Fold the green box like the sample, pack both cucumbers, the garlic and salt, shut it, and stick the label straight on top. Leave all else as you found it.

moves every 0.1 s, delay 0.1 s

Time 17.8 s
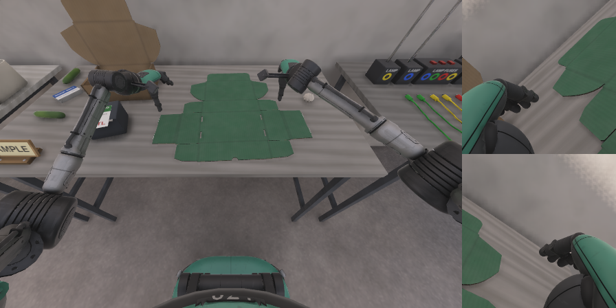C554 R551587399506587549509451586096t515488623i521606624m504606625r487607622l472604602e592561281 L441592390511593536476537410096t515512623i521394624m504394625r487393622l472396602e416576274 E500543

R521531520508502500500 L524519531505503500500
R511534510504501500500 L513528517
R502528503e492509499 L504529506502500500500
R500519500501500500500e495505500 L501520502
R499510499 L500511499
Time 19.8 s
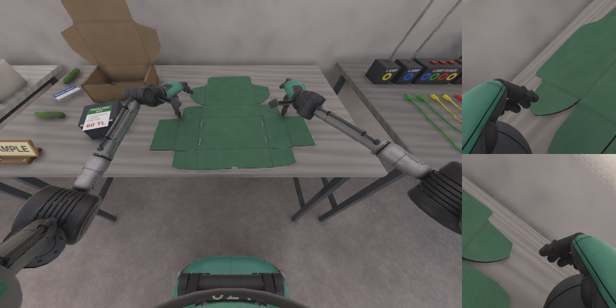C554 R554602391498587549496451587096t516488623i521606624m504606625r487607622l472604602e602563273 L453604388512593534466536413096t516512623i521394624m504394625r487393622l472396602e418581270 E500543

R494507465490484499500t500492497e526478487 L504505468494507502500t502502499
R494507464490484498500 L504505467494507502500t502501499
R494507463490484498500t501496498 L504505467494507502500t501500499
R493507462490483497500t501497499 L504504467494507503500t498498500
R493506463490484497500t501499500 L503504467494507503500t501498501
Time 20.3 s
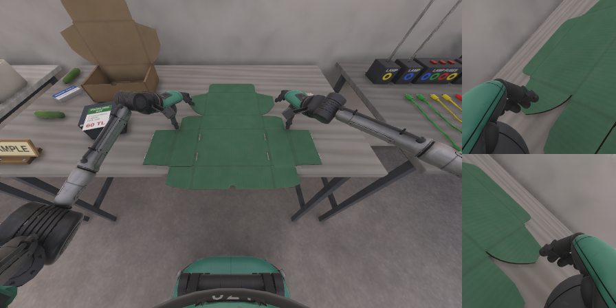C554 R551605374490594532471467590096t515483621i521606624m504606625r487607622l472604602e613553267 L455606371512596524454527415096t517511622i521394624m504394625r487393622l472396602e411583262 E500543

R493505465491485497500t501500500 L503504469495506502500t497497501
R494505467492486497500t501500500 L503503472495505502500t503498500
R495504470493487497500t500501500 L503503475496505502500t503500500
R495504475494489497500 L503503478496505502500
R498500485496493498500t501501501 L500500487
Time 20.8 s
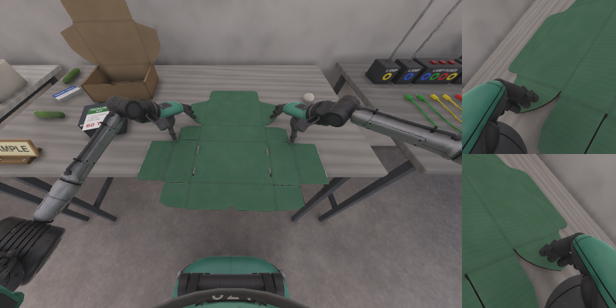C554 R548607357490598516448481583096t515486622i521606624m504606625r487607622l472604602e617547263 L456607357510598515445518419096t516507623i521394624m504394625r487393622l472396602e405583256 E500543

R501494497 L498494499t501501500
R504492505t501501501 L496491506t499500500
R503494505500500500500t500502501 L497493505500500500500t499503500
L499498501t499504500
Lt500504500
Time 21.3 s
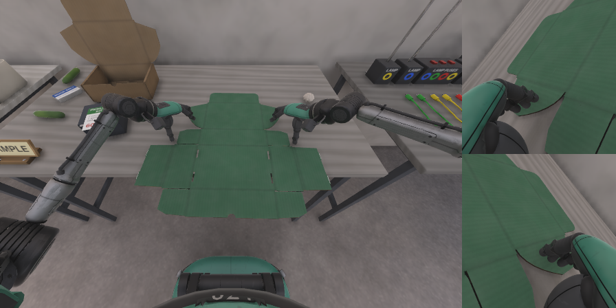C554 R549605355491599513444484581096t515487623i521606624m504606625r487607622l472604602e617546263 L455605356509599513443516419096t516510623i521394624m504394625r487393622l472396602e405582257 E500543

hold
R500499500 Lt499501500
R500495500e499498499 L500495500e501495500
R500487500e497496496 L500487500e502487499
R500478500501500500500e495492494 L500477500e502477499
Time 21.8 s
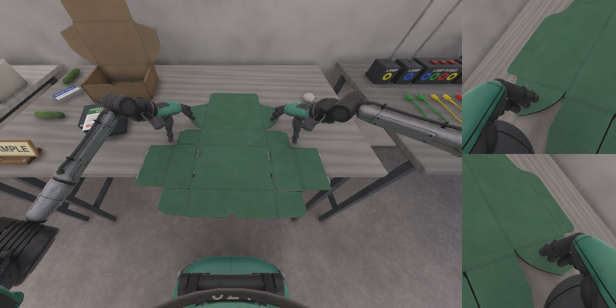C554 R549605356491599513444484581096t515488623i521606624m504606625r487607622l472604602e617547262 L455605356509599513443516419096t516513623i521394624m504394625r487393622l472396602e405581257 E500543

R500473499e495489493 L500473499e502472499
R501470499e495487494 L500470499e501471499
R500473500e494487495 L501473499e502473499
R500478501e494486496 L500478500e503475498
R500481500e494485496 L500481500e503475497
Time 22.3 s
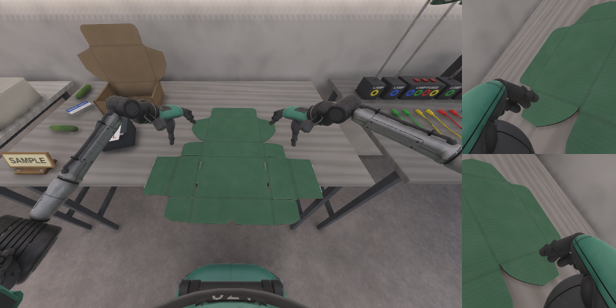C550 R549605362491599514444484581096t515488623i521606624m504606625r487607622l472604602e614555266 L455605363509599513443516419096t515512623i521394624m504394625r487393622l472396602e406582263 E500543

R500479500e494485496 L500479500e503475498
R500478500e494485496 L500478500e502475498
R500479500e494486497 L500479500e503476498
R500481500e494487496 L500481500e503476498
R500481500e493488496 L500482500e503476498
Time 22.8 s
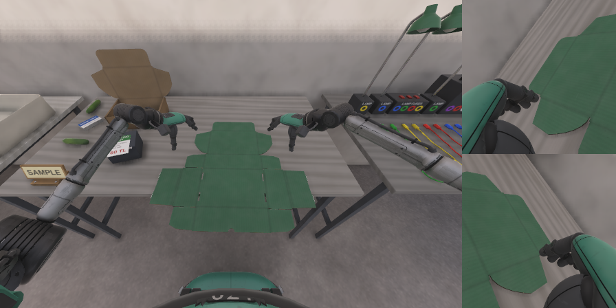C548 R549607366491599514444484581096t515488623i521606624m504606625r487607622l472604602e611559268 L455607367509599513443516419096t515512623i521394624m504394625r487393622l472396602e407581266 E500543

R500485500e492489496 L500485499e503477497
R500491500e492495497 L500491499e503483497
R500498499499500500500e494502498 Le502493499
hold
L500500501
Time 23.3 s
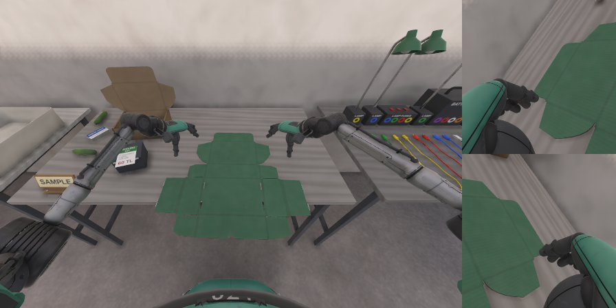C546 R549611369491599513444484581096t515488623i521606624m504606625r487607622l472604602e608567270 L455611370509599513443516419096t515512623i521394624m504394625r487393622l472396602e408583268 E500543

R500498501
hold
R498499498500499500500 L499499497t500496501i500502501m500502500r500502500l500501501
R485506489499495499500 L494503480498500496500t500490501i500507501m500508500r500508500l500505503
R469515479498491497500 L488509459495499492500t500486501i500511501m500512500r500512500l500508504
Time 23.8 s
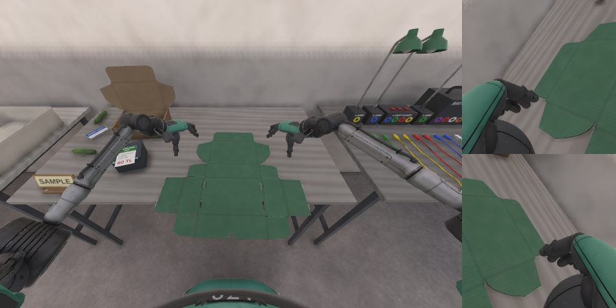C546 R548611369491599512443484581096t515488623i521606624m504606625r487607622l472604602e608566270 L455611369509599513443516419096t515511623i521396625m504395625r487395622l472396603e407583265 E500543

R458521472498488496500 L485513445494498489500i500512500m500512500r500512500l500508504
R456520470498488497500 L484513443494498488500t500495502i500503501m500500501r500504500l500504502
R457521470497488497500 L485514443494499488500t499508499i500501500m500501500r500501500l500498499
R458521472497488497500 L485514443493499489500t499504498i500502500m500503500r500502500l501502501
R458522472497487497500 L485514443493498489500i500502499m500504499l501503501e483492444
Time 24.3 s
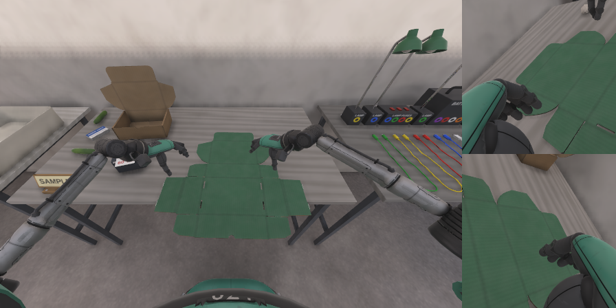C546 R528621355495600507427492568096t515488623i521606624m504606625r487607622l472604602e603572272 L449617342527596505449519416082t515503625i521407626m504405626r488406622l472404606e394584239 E500543

R459521472497487497500 L485514443493498488500i500502500m500503500
R462523474497489498500 L485514443493498488500t500497500
R468527478498491498500 L485514442493499488500t500496500i500502500
R480531486499494499500 L485514443494499489500t501481501i500510500m500505500
R491532494 L485515443494498489500t500498500i500499500m500501500
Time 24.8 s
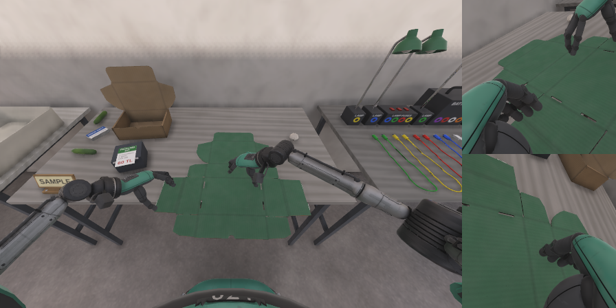C546 R509634342498600502415498553096t515488623i521606624m504606625r487607622l472604602e594579274 L442624313546589496455519413073t515498625i521411626m504409625r488408622l473407608e392579211 E500543

R499528498 L485515443493498489500i500497500m500499500l500501501
R501521500500500500500 L486516442493499488500
R500517500 L489520444494500488500l500501500
R499515500 L493527448495500487500
R501513499 L503538462498502488500
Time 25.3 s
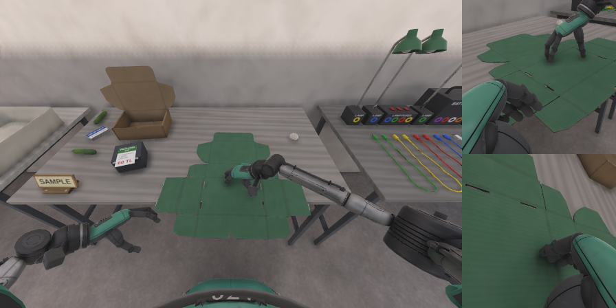C546 R508645342498600502415497552096t515487623i521606624m504605625r487607622l472604602e591582273 L436632285562578489461519410072t515497625i521410626m504409625r488408622l473410609e402577189 E500543

Rt500502501 L513549478501505489500
Rm500503501 L521554492503507490500l499496499
Rt500503501 L524555499504507491500
Rm500504501 L526555501504507492500
Rt500504501m500505501 L527553502504507492500
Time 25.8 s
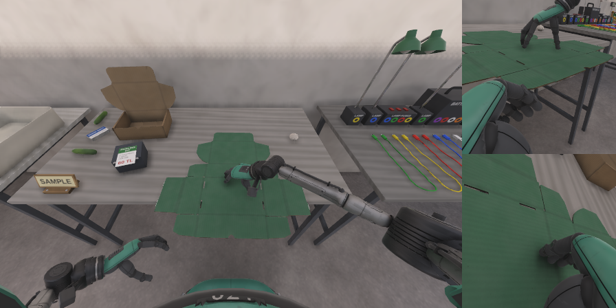C546 R508645342497600503415496552096t515485622i521606624m504604625r487607622l472604602e591582273 L445656276575565486458530414072t515497625i521410626m504409625r488408622l473408608e413592198 E500543

Rt500505502 L535541507504505494500
Rm500506501 L544526513503503497500
L552512517
Rt500506502 L555503519
Rm500507500 L556498521
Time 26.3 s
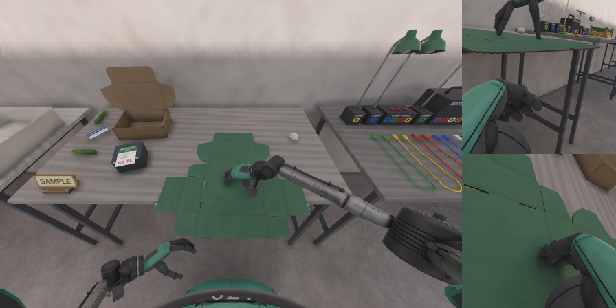C546 R508645342497600503415496552096t515486623i521606624m504605626r487607622l472604602e591582273 L469671282579560484455538419072t515497625i521410626m504409625r488408622l473408608e425601209 E500543

L553496520
Rt500506502m500507500 L535484509500499501500e507500493
L514470497501499502500e493491475
Rm499507500e498499503 L500460491502498504500e485485466
L499456494503497504500
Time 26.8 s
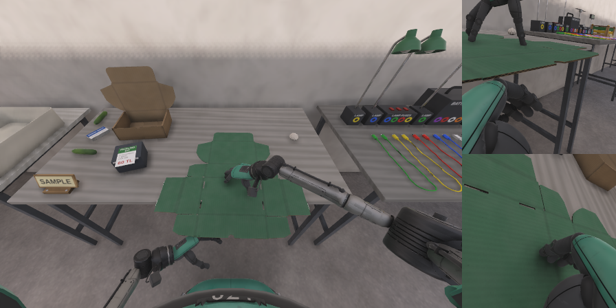C546 R508645342497600503415496552096t515487623i521606624m504605625r487607622l472604602e591582273 L483663285577562485455537419072t515497625i521410626m504409625r488408622l473408608e427600203 E500543

L499455501503497505500
L500456506503496507500
L503457512504495511500
Rm501502500 L506459516505493514500
Rm501501500 L508464525505492515500
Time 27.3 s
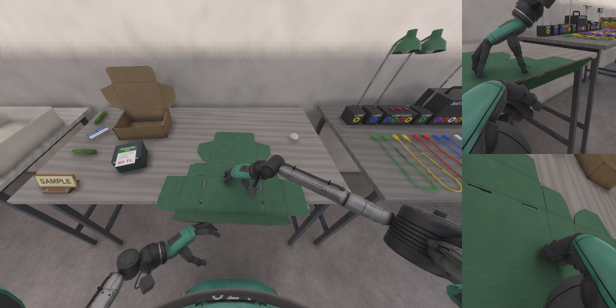C546 R508645342498600503415497552096t515488623i521606624m503610625r487607622l472604602e591581274 L484642286568573494456535418071t515497625i521410626m504411626r488409622l473408608e420592194 E500543

Rm501500500 L509472533504492514500
Rm502499500 L510483538503492515500e522518517
L511493538502492516500r500497499e534521519
Rm502498501 L509502534502492515500r500496499
L507508528501493514500e526514517
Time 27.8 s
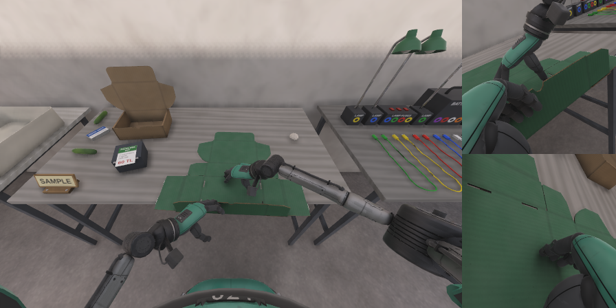C546 R508645342498600503415497553096t515488623i521606624m503610624r487607622l472604602e591581274 L488633303545589508460528413072t515497625i521410626m504409625r488409621l474411609e430599200 E500543

Rm502497502 L505514521501494513500r500499500l498494498e513510516
Rm502496502 L504517517500496511500e505507516
Rm502495502 L502514511500498507500l498496498e501504511
Lr498499501l499500500
Rm502494502 Ll500501500
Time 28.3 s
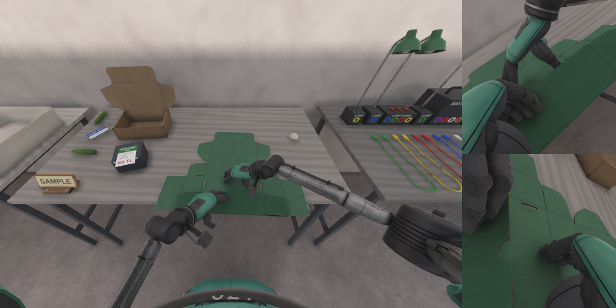C546 R508645342498600503415497553096t515487623i521606624m504609625r487607622l472604602e591581274 L490638310531594512462524411072t515497625i521410626m504409625r489410621l472407608e434602206 E500543

L499506501
Rt500506502m502493502 Lr497497501
L494503498497502497500
Rm502492502 L483495490496507491500r497496501
L470487483496511487500r497497500
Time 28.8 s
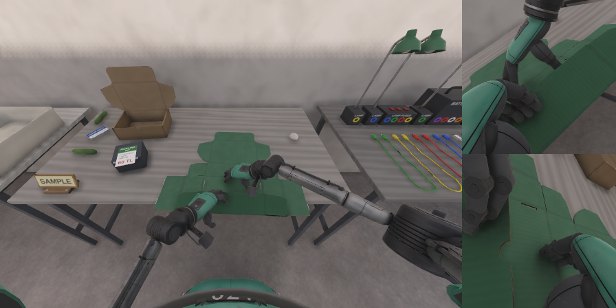C546 R507645342498600503415497553096t515487623i521606624m504609625r487607622l472604602e591581274 L488637309533594511461524411072t515497625i521410626m504409625r488409622l473410609e428601206 E500543

Rt499506502m502491502 L460483481498512487500
L453483481501512490500e440465493
Rt499507502m502491502 L447484484504512493500l499497499e451463489
L445485492507510495500r501501500e467470490
Rm502491502 L445487507510508496500r502501500l499496499e484484496
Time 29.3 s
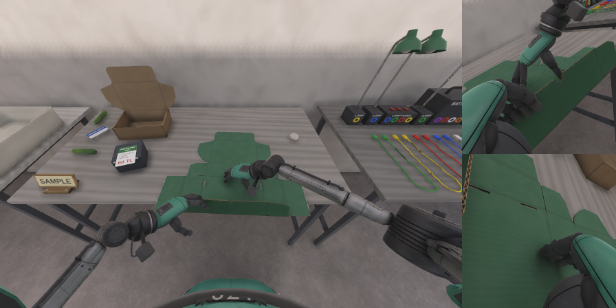C546 R508645342498600503415496553096t516487623i521606624m504608625r487607622l472604602e591581274 L468628300550586505449534421072t515497625i521410626m504409625r486407622l473410609e402585201 E500543

Rt499508502m502490502 L448489521514506497500r502501500
L452489533516505498500
Rm502489502 L460492540517503499500
L469494547517502499500
Rt499509503 L482498552515501498500
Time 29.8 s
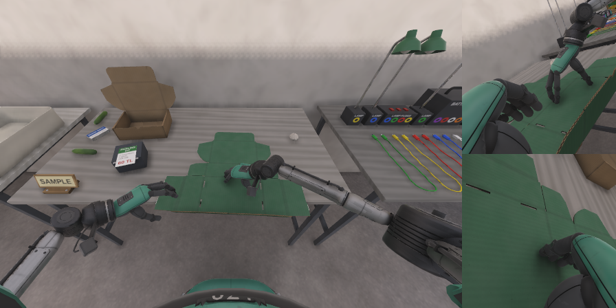C546 R508645342498600503415496553096t515486622i521606624m504608625r487607622l472604602e591581274 L445622314554581523444555438072t515497625i521410626m504409625r488408622l472407608e403590210 E500543

Rm502488502 L497502556513500498500
Rt499510503 L508505558512499498500
L512507558511499498500
L512510558510499498500
L510516557509499498500
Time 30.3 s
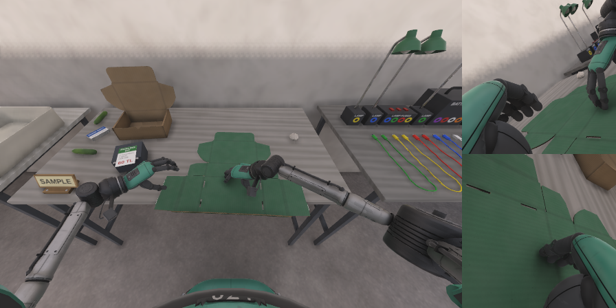C546 R508645342497600503415496553096t515487623i521606624m505604625r487607622l472604602e591581274 L444623342558571540447570452072t515497625i521410626m504409625r488408622l472407608e413599236 E500543

Rm501494502 L508522555508498499500
Rm500495502 L507528552506497499500
Rm500496502 L506526542504497499500
Rt499510503m500497502 L503517523
Rm500498502 L500507507
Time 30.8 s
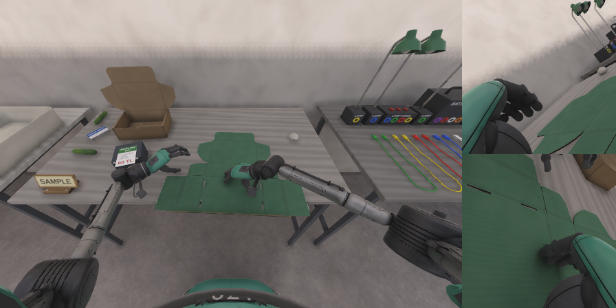C546 R507645342497600503415496552096t515487623i521606624m505602625r487607622l472604602e591581274 L448634367559564549451577459072t515497625i521410626m504409625r488408622l472407608e424596261 E500543

Rm500499502
Rt498509502m499499501
Rm499499501
Rm500500501
L500502502
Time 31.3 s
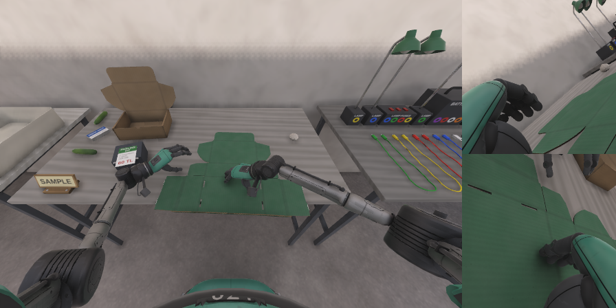C546 R508645342497600503415496552096t515488623i521606624m504603626r487607622l472604602e591581274 L448634367558564550451576459072t515497625i521410626m504409625r488408622l472407608e424596260 E500543

Rt499509502m500501501 L500503503
Rm500502501
Rm499502501
Rm499503501 L499501502
hold
Rt500508502m499504500
hold
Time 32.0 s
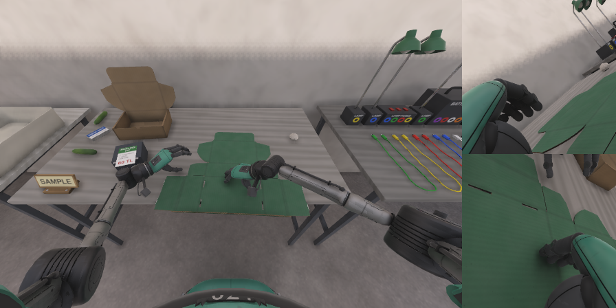C546 R508645342498600503415496552096t515489623i521606624m504604625r487607622l472604602e591581274 L448635368558565550451576458072t515497625i521410626m504409625r488408622l472407608e424596261 E500543

hold
Rm499505500
Rt500507502
R501511499m499506500 L500502503
R501503500 L501503506500501500500
R500494500498502499500 L503503508500502500500
R500490493498507499500t501505501m500505500 L502502506500502500500
R501490484499513499500t501501500m500499500 L501500502
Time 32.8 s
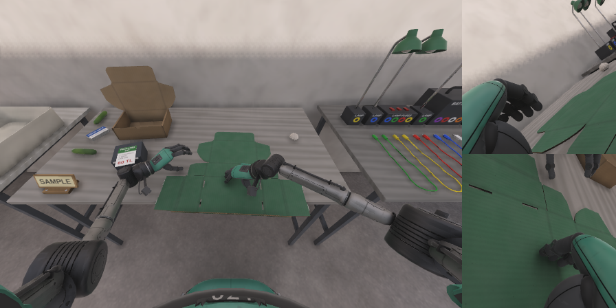C546 R508643340499600501417499555096t515495625i521606624m503610625r487607622l472604602e592580272 L449635369559564549450576459072t515497625i521410626m504409625r488408622l472407608e424594263 E500543

R503494475500516499500t500495499m501497500
R503498474500516499500t500493499m501496500
R502505479500512500500
R501511488501508500500m500499500
R500510494507504499500
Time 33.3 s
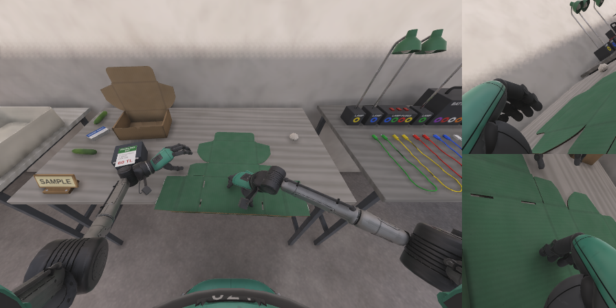C546 R509644330500600501432499573096t515489623i521606624m504606625r487607622l472604602e596585264 L448635369559564548450576460072t515497625i521410626m504409625r488408622l472407608e424594264 E500543

R500505495514501499500t500499500
R500501494519500499500
R500501494519500499500 L502500499
R500502496513499499500 L510502499
R501503499 L520504499
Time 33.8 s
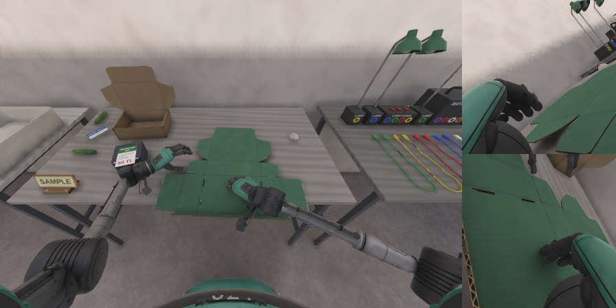C546 R509644329502596527432481571096t514488623i521606624m504606625r487607622l472604602e598589255 L450636369559564549450576460072t515497625i521410626m504409625r488408622l472407608e425594264 E500543

Rt502500500 L527504499
Rt502500500 L527501499e507507493
Rt502500500 L517500499
L507500499
Rt502502501
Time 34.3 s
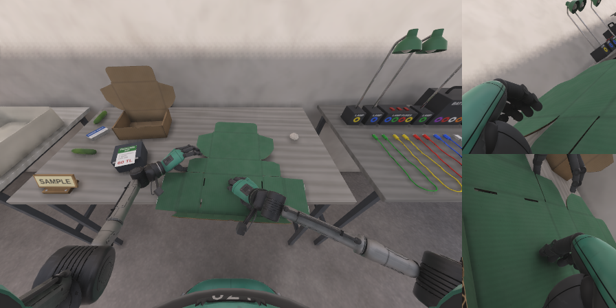C546 R509644329502596528432481571096t515486622i521606624m504606625r487607622l472604602e598589255 L459636369559565548450576459073t514497625i521410626m504409625r488408622l472407608e428597261 E500543

hold
Rt502503501 Lt501499500
hold
Rt502504501 Lt502499500
L501498499
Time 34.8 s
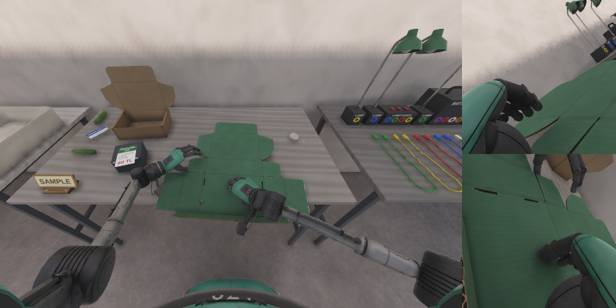C546 R509644329502596528432481571096t515486622i521606624m504606625r487607622l472604602e598589255 L459636369559565548450576460073t514497624i521410626m504409625r488408622l472407608e428597261 E500543

Rt502505502
hold
hold
Rt502506502
hold
R500501501498499500500 Lt501500500i500503500m500504500r500503500l500502501
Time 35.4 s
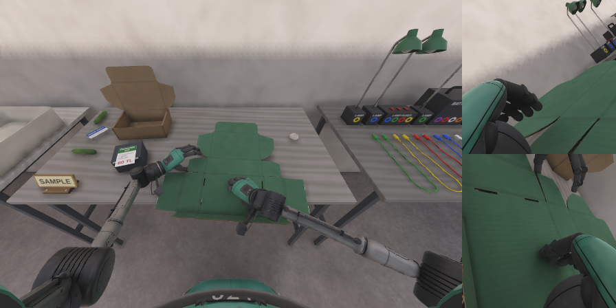C546 R509644329502596528432481571096t515487623i521606624m504606625r487607622l472604602e598589255 L460636368559565548450576460073t515497624i521410626m504409625r488408622l472407608e428597261 E500543

R502498504493495500500 L501500500i500508500m500509500r500509500l500508501
R504496507489490499500 L501501500i500511500m500512500r500511500l500510501
R506494509489485498500 L500502500i500511500m500512500r500512500l500511500
R507495509491482498500t499503501 L499502499i500511500m500511500r500512500l500511500
R506496510494481498500t499500500 L498502498t500492500i500500499m500499499r500504500l500504500
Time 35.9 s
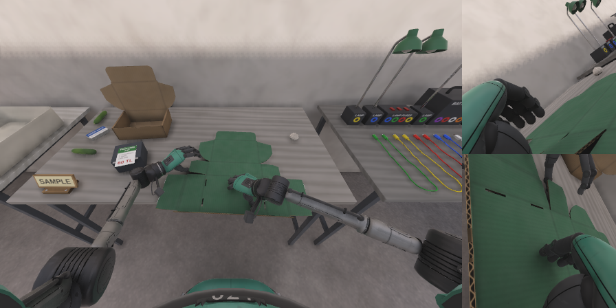C546 R511643331501599514419493559096t517492624i521606624m504606625r487607622l472604602e601580265 L460636368559565548450576460058t515497624i521424626m504425626r488424622l473421609e428597260 E500543

R506497510496480498500t498497499 L498502498t501479499i500504499m500499499
R505500511496480499500t499496499 L498502498t502465496i500510498m500502498l500498500
R505504511495481499500t499497499 L498502499t502464493i500515497m500507498
R503509511492485499500 L499501499t502476494
R501512508491489498500 L500498499t498513503i500494502m500503502r500504500l500504500
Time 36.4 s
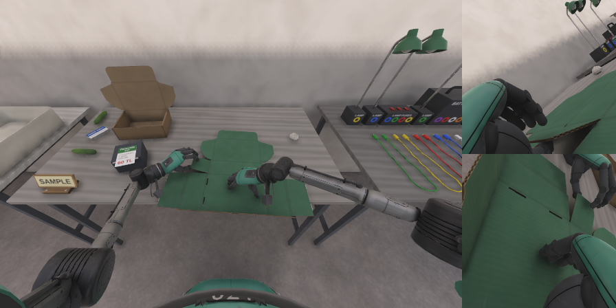C546 R513644336501600505405499530096t515488623i521606624m504607625r487607622l472604602e598574275 L459638367559565548450576460011t517459620i521438622m504429623r488424622l473422609e428597260 E500543

R500512504494494498500 L501496498499501500500t498522505m500499502
R501513500497498497500 L502494498498503502500t498524504
R501514498m499502501 L506492500496506505500t499514501
R501513498498500496500m499502502 L509490502494509509500
Rm499503502 L511489502493512511500t500502500
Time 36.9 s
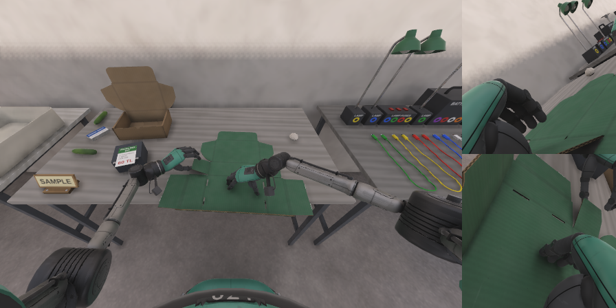C546 R513645338499600502403499525096t515488623i521606624m505605624r487607622l472604602e595574278 L461634367558570541442571460043t514487625i521428625m504428625r488428622l473426609e425596262 E500543

L513488502493513511500t501498500
Rm498503502 L516489501493513512500t501495500
Rm498504503 L517491501494512512500t502494500
L516494501495511510500t502493500
R502513498 L514496501496509508500t502493500
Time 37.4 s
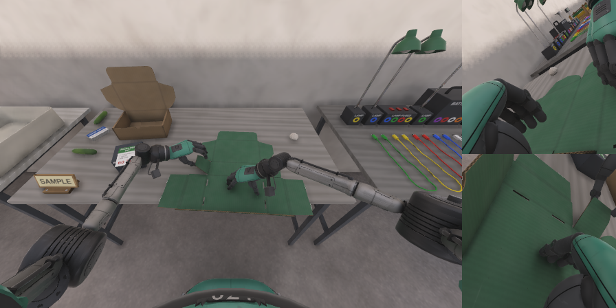C546 R513645338499600502403498525096t515488623i521606624m505605625r487607622l472604602e595574277 L469630366549585521422553468040t514483625i521428625m504428625r488428622l473426609e422590271 E500543

Rm498505502 L513497501497508508500t501493500
Rm498504501 L513498501497508508500t501494500
L513500501497508508500t501495499
Rm498504501 L514501501498508508500
L514501501498507508500
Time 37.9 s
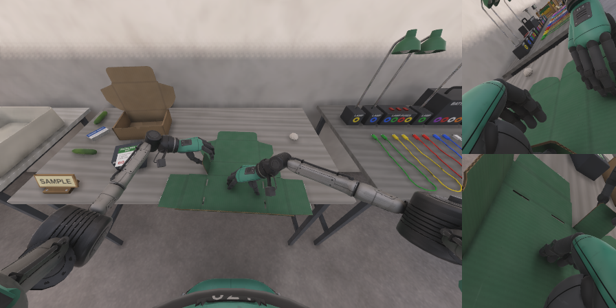C546 R513645338499600502403498525096t515488623i521606624m505606626r487607622l472604602e595574277 L475629365539592510411540478033t515476624i521428625m504428625r488428622l473426609e425585277 E500543

Rm497504501 L513502501498507508500
L512504501498508508500
Rm497505500 L513505501498508507500t501500500
L513505501499508508500t500501500
L514507500499507509500
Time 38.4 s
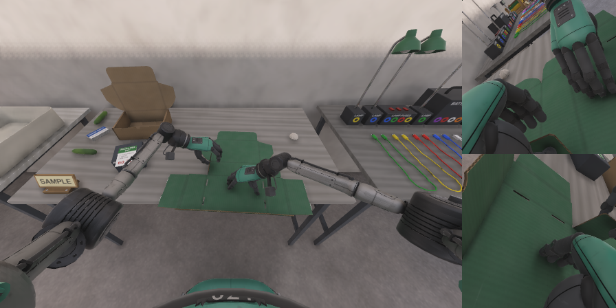C546 R513645338499600502403498525096t515488623i521606624m504606625r487607622l472604602e595574277 L482630364527596503404527490033t516476624i521428625m504428625r488428622l473426609e430580284 E500543

L517511500499506512500t500501500
L520516500499505514500
L518517501499503512500t500501500
L514518501499501508500t500501501
L510518501500500504500
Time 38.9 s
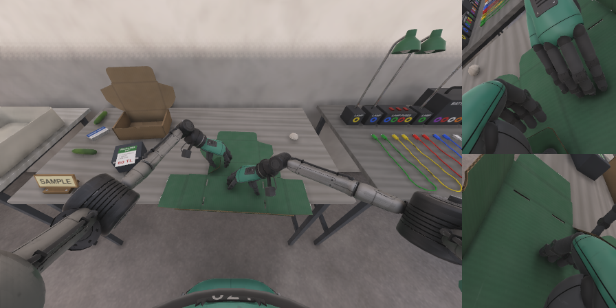C546 R513645338499600502403498525096t515488623i521606624m504607625r487607622l472604602e595574277 L489637364508600500400508496034t515477624i521428625m504428625r488428622l473426609e439576289 E500543

L507517501
L503511502
Rt500499500 L501506502
hold
L497498502500500501500t499500499
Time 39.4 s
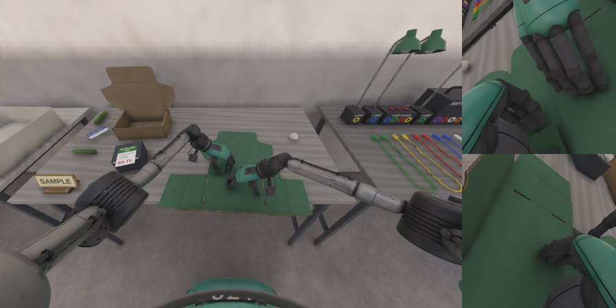C546 R513645338499600502403498525096t515487623i521606624m504607625r487607622l472604602e595574277 L492642363506600501400506496035t516478625i521428625m504428625r488428622l473426609e442576289 E500543

L489487504499500506500
Rm497504501 L482478506499500511500
L478476508499500514500
L476481507499500515500
L476487509499500515500
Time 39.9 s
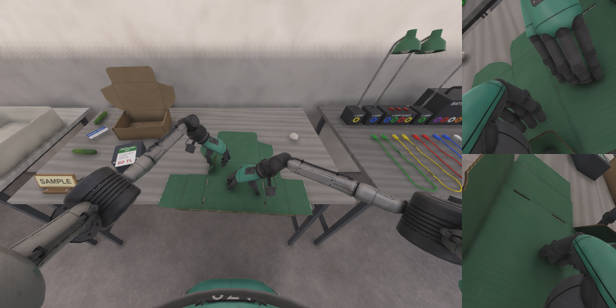C546 R513645338499600502403498525096t515487623i521606624m504606625r487607622l472604602e595574277 L483633365488599500401488497035t515478624i521428625m504428625r488428622l473426609e438572291 E500543

Rt500501500 L475494510499500514500
L475498511499500514500
L478499509500500512500
L487500506500500508500
hold
